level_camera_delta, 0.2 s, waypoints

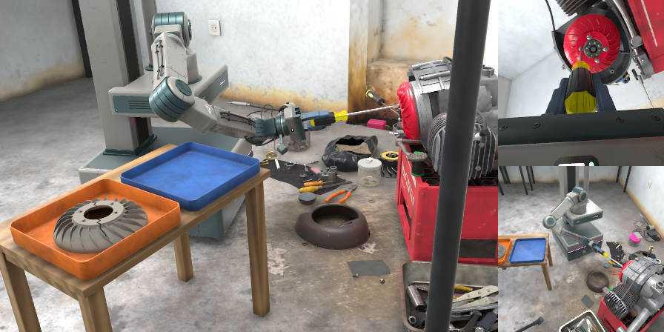R 205 555 1533, 98 -18 -11, 21 87 45, 31. Base. Camera 952, -2 42 91, 100 6 0

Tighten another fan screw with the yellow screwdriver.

R500499500524495496490
